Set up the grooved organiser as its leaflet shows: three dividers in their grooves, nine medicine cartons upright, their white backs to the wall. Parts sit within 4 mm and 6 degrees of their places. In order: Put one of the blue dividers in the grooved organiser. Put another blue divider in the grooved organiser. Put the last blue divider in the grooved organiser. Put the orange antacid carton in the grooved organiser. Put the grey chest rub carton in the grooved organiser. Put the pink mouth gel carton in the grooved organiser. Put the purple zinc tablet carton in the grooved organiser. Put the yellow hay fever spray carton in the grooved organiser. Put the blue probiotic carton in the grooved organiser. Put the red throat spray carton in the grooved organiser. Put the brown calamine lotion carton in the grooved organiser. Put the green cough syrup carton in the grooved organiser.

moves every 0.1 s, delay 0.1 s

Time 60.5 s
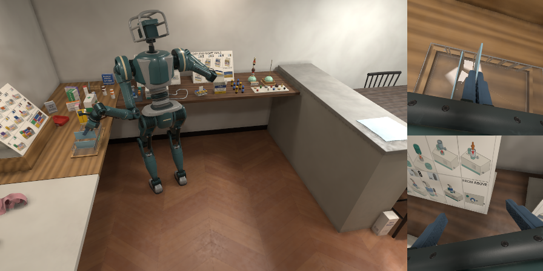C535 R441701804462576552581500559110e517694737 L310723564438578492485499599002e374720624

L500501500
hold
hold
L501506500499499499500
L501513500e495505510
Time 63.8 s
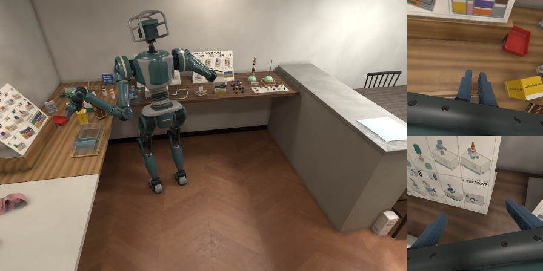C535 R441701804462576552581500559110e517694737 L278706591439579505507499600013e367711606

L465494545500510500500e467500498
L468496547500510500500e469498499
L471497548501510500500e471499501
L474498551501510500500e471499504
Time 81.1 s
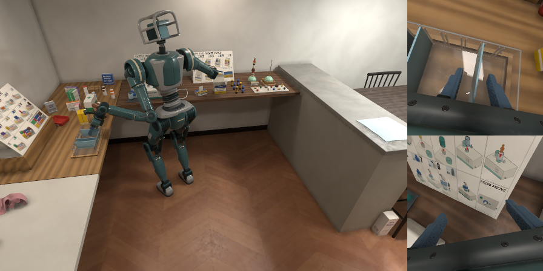C535 R433701802452576544567500574110e520694752 L307736589442581493484498599049e409715606

hold
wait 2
L500497500
L500493501
L500485501e495501497
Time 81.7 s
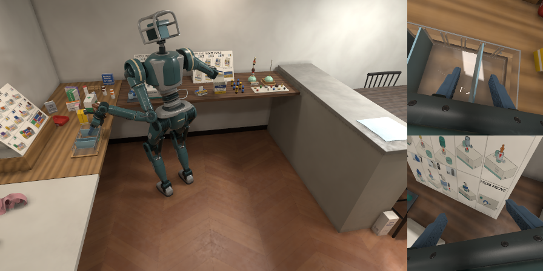C535 R433701802452576544567500574110e520694752 L307735589442581493484498599053e409715606

L498478501e490500493
L489472506500499500500e479500486
L478470512e466501482
L468474520500498500500
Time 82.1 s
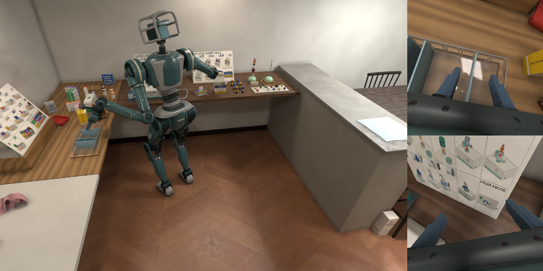C535 R433701802452576544567500574110e520694752 L304725591442581492484498599053e405715602

L460479525500497500500
L457485528500497499500e443497485
L456489530500497499500e446485476
L457492532500497500500e449475471
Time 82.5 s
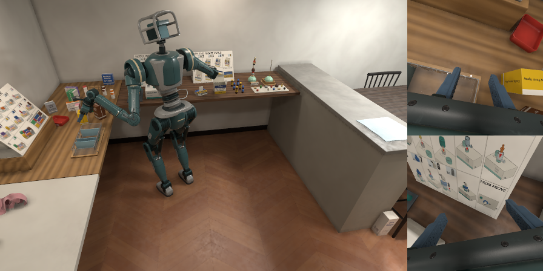C535 R433701802452576544567500574110e520694752 L288717602443581490480498598053e383716596

L458495534500496500500e449468473
L459498536500496500500e447469483
L460499538501497500500e446469491
L462499540501497500500e445467497
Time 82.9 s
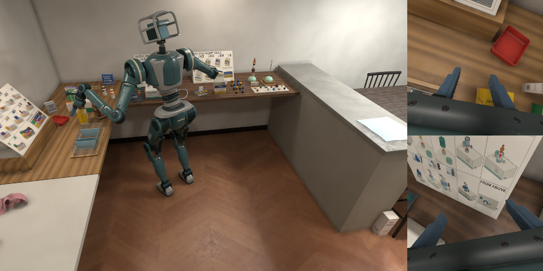C535 R433701802452576544567500574110e520694752 L270716616444582486474499597053e360704586

L464500542501497499500e446466505
L467500544501497499500e449471515
L469500545501497500500e452474521
L474500543501497500500e457474523
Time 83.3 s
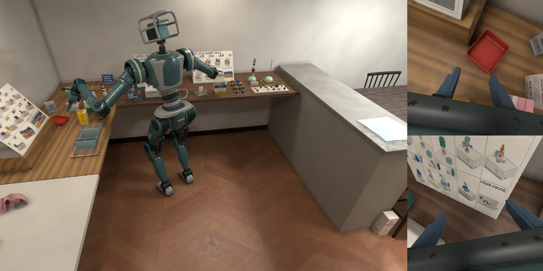C535 R433701802452576544567500574110e520694752 L256716634446582483469500595053e337690589

L478500540501497499500e464478525
L482501539501497499500e471489530
L485501541501498499500
L487502544502498499500e481509542
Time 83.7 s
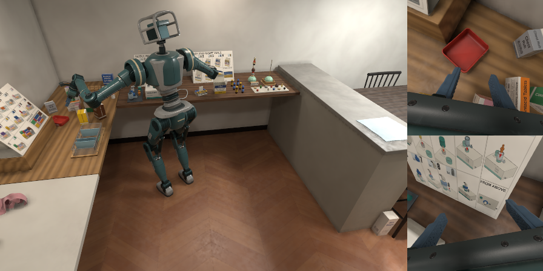C535 R433701802452576544567500574110e520694753 L246716652448582479463500593053e319683604

L489501550502498499500e481505546
L492500553501498500500e481498547
L496500554500498500500e484494544
L500500549500498500500e486490540
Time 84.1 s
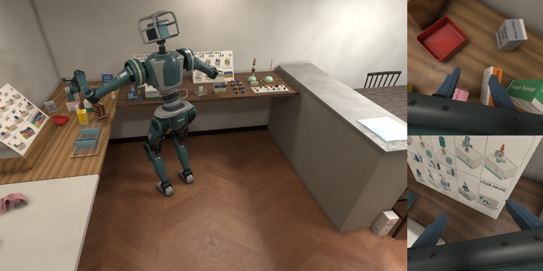C535 R433701802452576544567500574110e520694753 L243716670449583478460500592053e313683619

L502500536e491491528
L502500523e495493516
L501500511501500500500e497496507
hold
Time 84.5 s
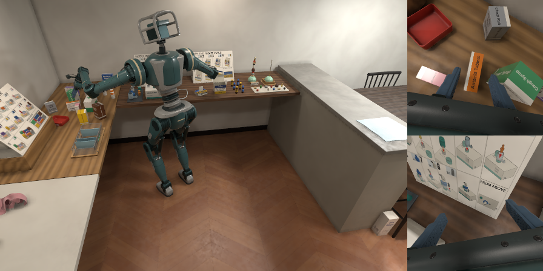C535 R433701802452576544567500574110e520694752 L243716684449583477458500591053e309679632

L500500500
hold
L500501500
L499506499
L497512498e500499499
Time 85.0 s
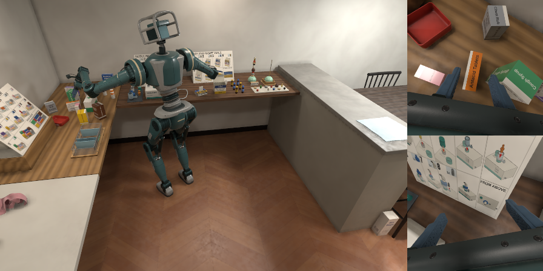C535 R433701802452576544567500574110e520694753 L243716684449583477458499591053e309680632

L494521497499500500500e500498499
L492526495499500500500
L492526495
L493520497
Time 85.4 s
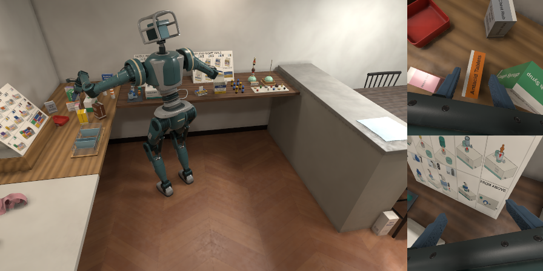C535 R433701802452576544567500574110e520694752 L241725682449583476458501591053e309680632

L495513498
L498508499
L499504500
hold
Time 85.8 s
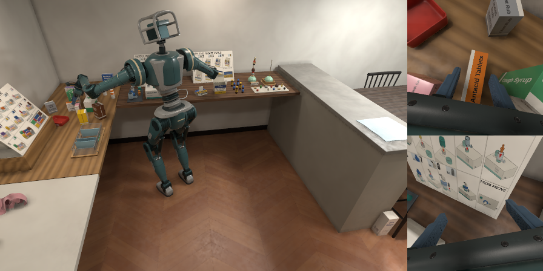C535 R433701802452576544567500574110e520694752 L239730682449583476458500591053e310681633

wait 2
L500499500500500500460
L500500500500500500460
L500500500500500500460
L500500500500500500460
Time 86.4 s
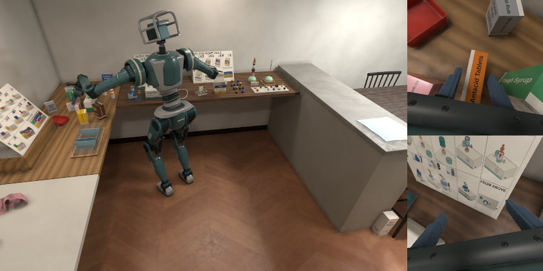C535 R433701802452576544567500574110e520694752 L239730682449583476458500591044e310681633

L500500500500500500464
hold
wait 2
L500496500
L500491500
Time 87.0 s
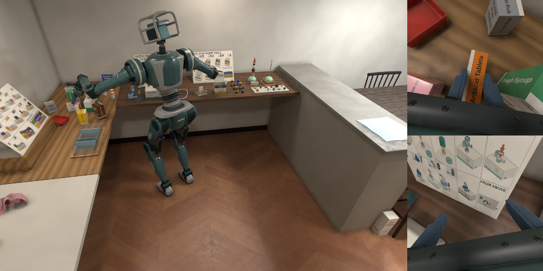C535 R433701802452576544567500574110e520694752 L239730682449583476458500591031e310682633

L500482500500502500500
L501474500500504500500
L502463502500509500500
L504457503500515500500
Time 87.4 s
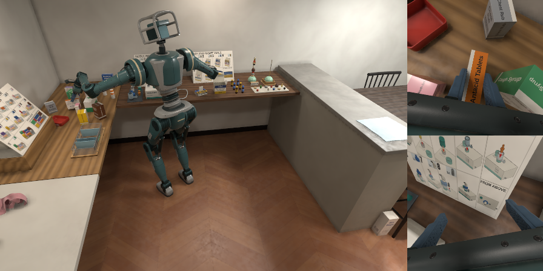C535 R433701802452576544567500574110e520694752 L239723682449583478461500592031e309679631

L507455504500519500500
L510458505500520500500
L515462507500520500500
L520466509500520500500
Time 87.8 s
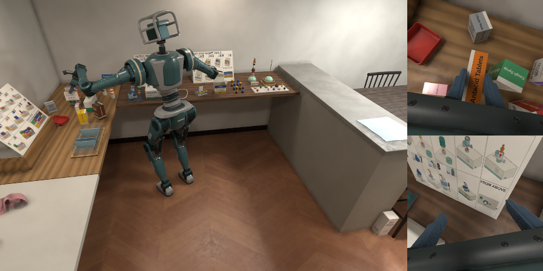C535 R433701802452576544567500574110e520694752 L242706683445583491485500599031e308672623

L526473510500519500500
L532480511500519500500
L537489513500520499500
L540495514500520499500
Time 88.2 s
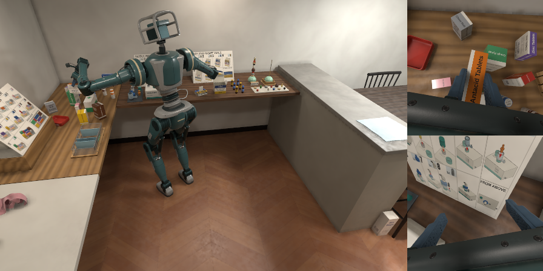C535 R433701802452576544567500574110e520694752 L252694687444583507514500599031e309667615

L542500514500519500500
L542501514500518500500
L534501511500514499500
L523500508500508499500
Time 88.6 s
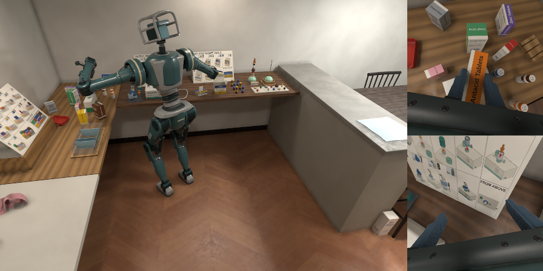C535 R433701802452576544567500574110e520694752 L270693693449583522541500591031e311664609

L512501504
L504500502500501500500
L500500500
hold
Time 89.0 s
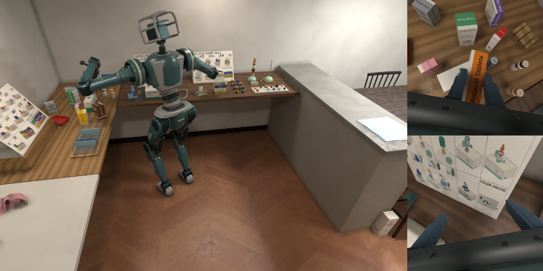C535 R433701802452576544567500574110e520694752 L276693695451583526547500588031e311664608

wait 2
B501501502
B502503507
B503505515
B504508524
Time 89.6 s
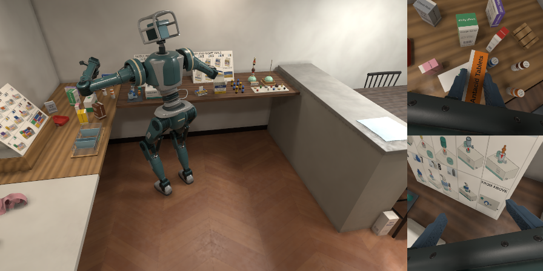C535 R431701802452576543567500575110e519694753 L276693694451583526547500588031e311664607

B506510533
B507513540
B508515547
B509518554
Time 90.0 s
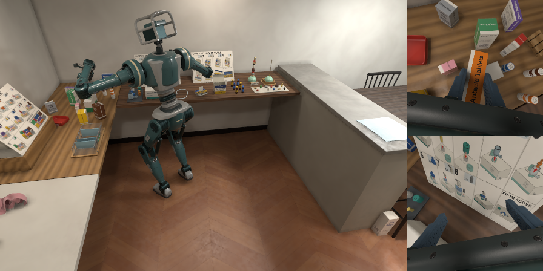C535 R414701801448576539560500580110e506694760 L269693679449583521539500592031e312664595

B511520562
B512522567
B512523572
B512525576
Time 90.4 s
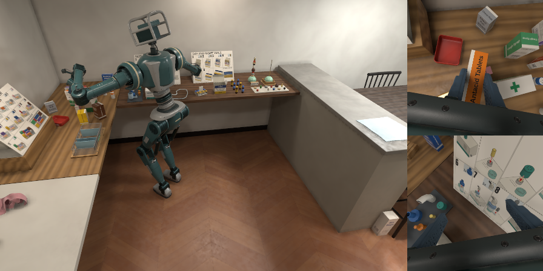C535 R382701793442576529545500589110e480694769 L260693648446583512522500598031e318664573

B513526580
B514527582
B514528584
B514528585
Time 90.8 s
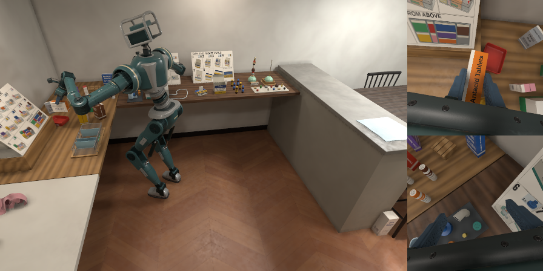C535 R343701775437576515523500597110e444694774 L258693605445583499499500600031e330664546

B514528586
B514528586
B514528584
B513527581
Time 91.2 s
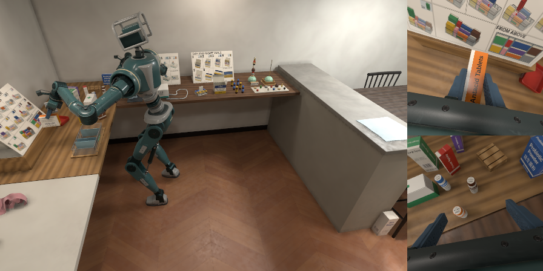C535 R306701746436577499498500600110e404694769 L266693560447583486474500597031e351664521

B513525577
B512524574
B512523570
B511521565
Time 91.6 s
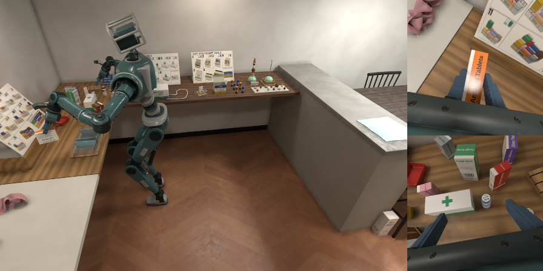C535 R279701711438577484475500597110e369694757 L283693521451583474453500588031e375664502

B510519559
B509516551
B508514544
B507512537
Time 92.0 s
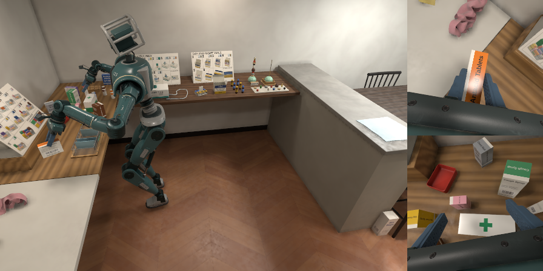C535 R264701678442576473457500590110e341694739 L303693493457583465437500577031e399664491

B505510529
B503507521
B502504512
hold
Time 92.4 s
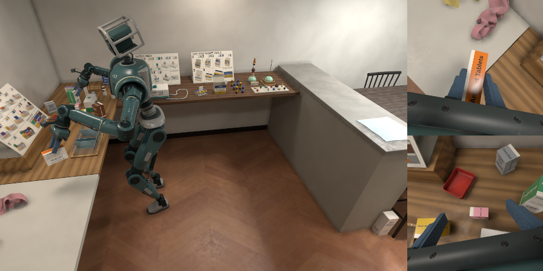C535 R260701664444576468450500587110e333694732 L314693482460583462431500572031e408664489

hold
hold
hold
hold
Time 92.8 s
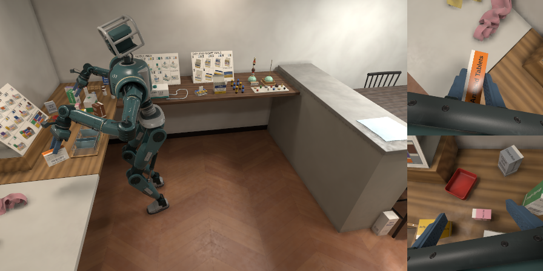C535 R259701664444576468450500587110e333694732 L314693482460583461431500572031e407664489

L495501504500503500500
L490501510500506500500
L482502519500511500500
L477503526500515500500
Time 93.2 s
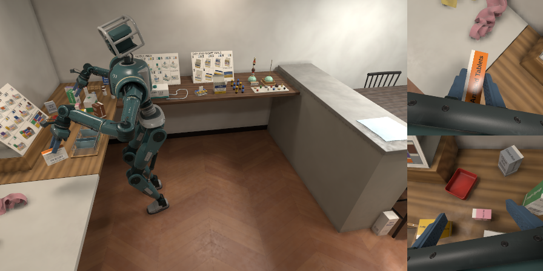C535 R259701664444576468450500587110e333694732 L311693485458583464435500576031e406665489

L476504530500518500500
L477504531500519500500
L480504532500520500500
L483504532500520500500
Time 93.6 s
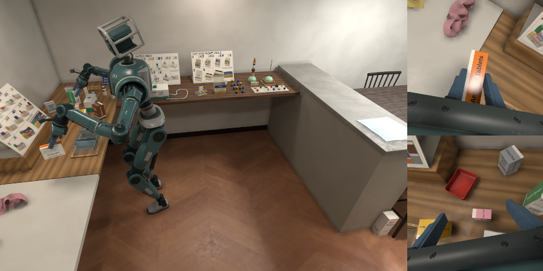C535 R259701664444576468450500587110e333694732 L300695499450583478460501592031e397671489

L487504533500519500500
L489504533500519500500
L491504533500520501500
L493503532500520501500
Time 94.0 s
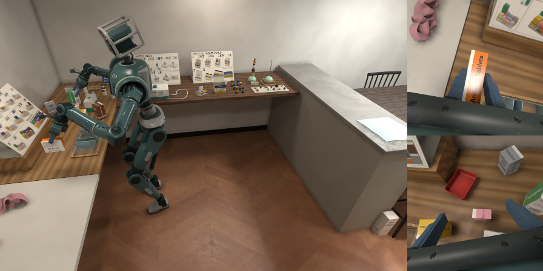C535 R259701664444576468450500587110e333694732 L296697511446583491484501599031e393673490

L496503532500519500500
L498503531500519500500
L499504531500519500500
L501504532500520500500
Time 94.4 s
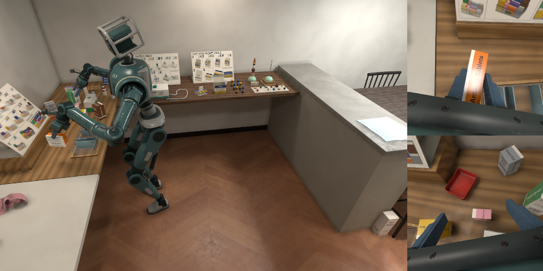C535 R259701664444576468450500587110e333694732 L294698526445583508516501599031e390675491

L503503532500520500500
L505503531501519500500
L506503531501519500500
L507503530500519500500
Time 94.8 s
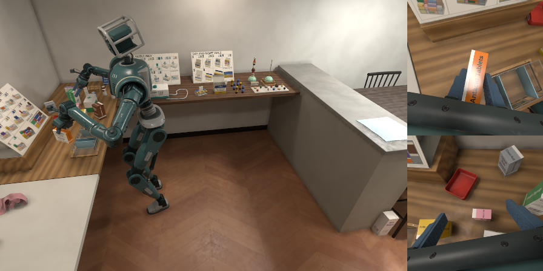C535 R259701664444576468450500587110e333694732 L296699538449583522540500592031e388677492

L508503530500520500500
L510503530500520500500
L511503530500519500500
L512503530500519499500
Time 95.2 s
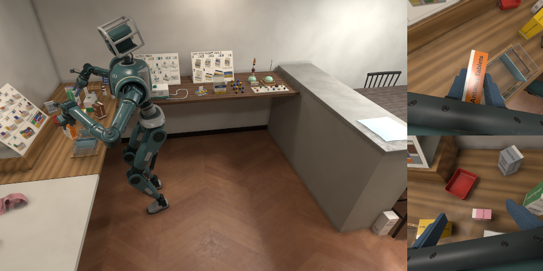C535 R259701664444576468450500587110e333694732 L300701550457583536564500577031e385679493

L514503531501520499500
L515503530501520500500
L516504530500519500500
L517505531500519500500
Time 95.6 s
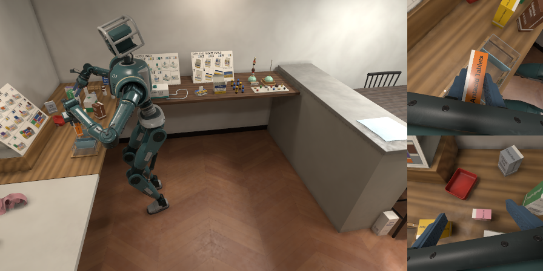C535 R259701664444576468450500587110e333694732 L306702563469583547583500555031e381681495

L518506532501519500500
L520507531501519500500
L519511528500519500500
L517516524500518499500
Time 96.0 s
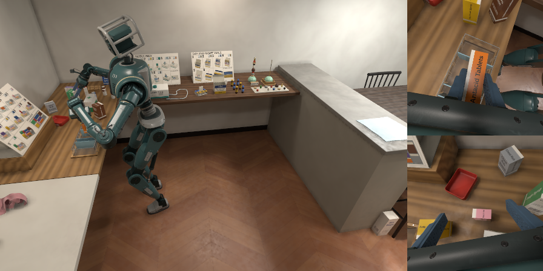C535 R259701664444576468450500587110e333694732 L314705576483582554595499530031e376684498

L511517515501513499500
L505515505501508500500
L501508500
hold
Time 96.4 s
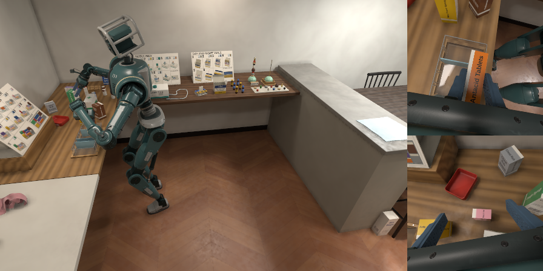C535 R259701664444576468450500587110e333694732 L318711581493582557599499513031e374688501

L499500500
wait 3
L504500496499499500500
L506500493499498500500
L505500494499498500500
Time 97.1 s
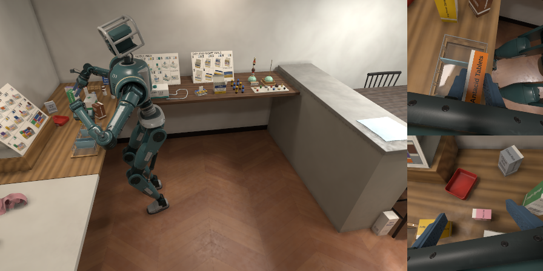C535 R259701664444576468450500587110e333694732 L318712581493582556599499514031e375688501

L502501498
L500505500
L500509500
L500510500
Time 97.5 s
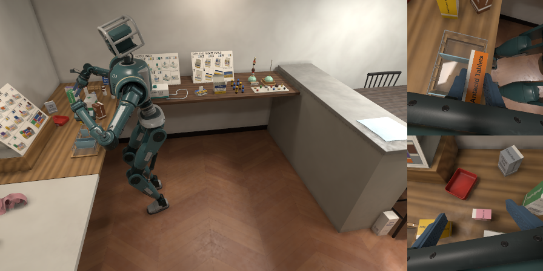C535 R259701664444576468450500587110e333694732 L320712579492583555599499516031e377688500

L500509500
L500507500
L500505500
L500503500
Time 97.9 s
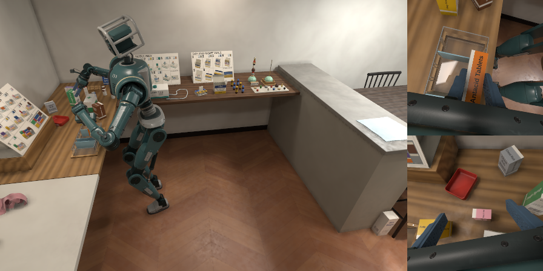C535 R259701664444576468450500587110e333694732 L320716579492583555599499516031e378689500

hold
hold
hold
L501506499
L502513499500499500500
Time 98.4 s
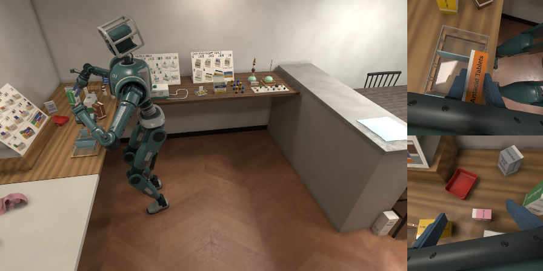C535 R259701664444576468450500587110e333694732 L320717579492583555599499516031e379690500

L503519499
L503520500
L502518500
L501514500
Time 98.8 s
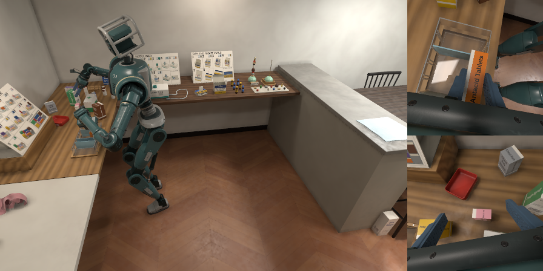C535 R259701664444576468450500587110e333694732 L321724579492583555599499516031e381692501

L500510499
L500506500
L500503500
hold
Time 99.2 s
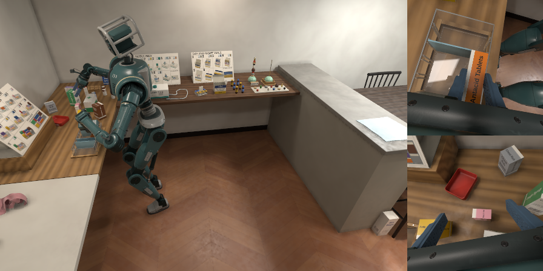C535 R259701664444576468450500587110e333694732 L321729579492583555599499516031e383693501

hold
hold
hold
Le504511507
Le506520513
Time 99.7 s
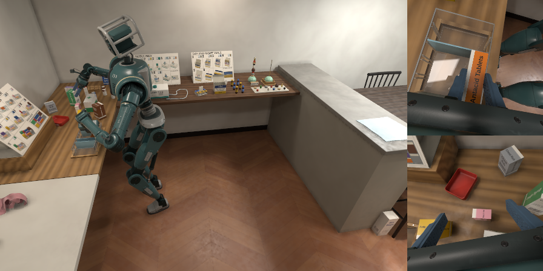C535 R259701664444576468450500587110e333694732 L321729579491583555599499517031e383693501

Le507523515
Le505520514
L500500500
hold
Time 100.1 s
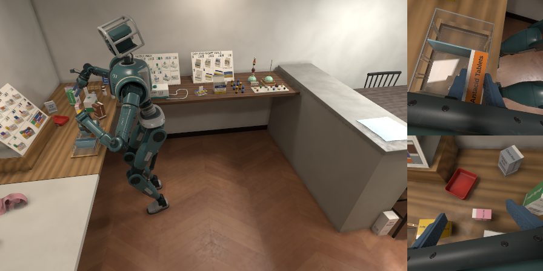C535 R259701664444576468450500587110e333694732 L321729579492583556599499516031e385701507

hold
R494502502500500500467 L500500500500500500511
R485504504500499500500 L500499500
R472509507500497500500 L500496500
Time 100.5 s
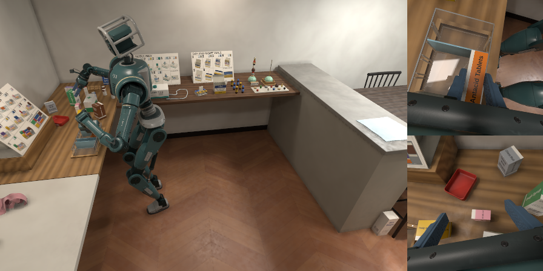C535 R258701664444576468450500587101e333694732 L321729579492583556599499516037e386702507

R461512510500496500500 L500492500
R454514513500495499500 L499484499500499500500
R451515514501495499500 L498476496500497500500
R450516514501494500500 L494469488501491500500
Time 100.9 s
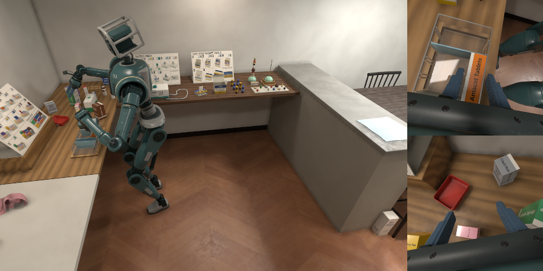C535 R241707669447577465445500583077e327691731 L321724579491583555598499517042e384701507

R450516513500494500500e474502483 L489466479501485500500
R450516513500494500500e472505477 L485469471501482501500
R450516513500495500500 L484475468501481501500
R452515513500495500500 L484481465501480500500
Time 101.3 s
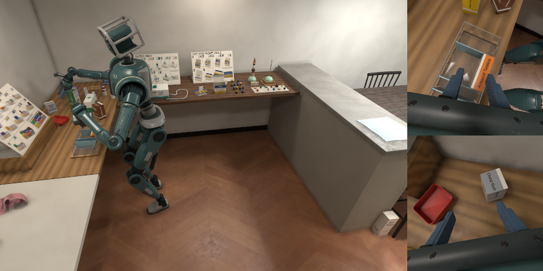C535 R220713674451578461438500578077e316691725 L316711569479582553592500538042e385696503

R456514512500496500500 L485485464501480500500e513491492
R468511508500497500500 L486488464501480501500e514493493
R480507504501498501500 L487491464501481501500
R490503502 L489492464501481501500
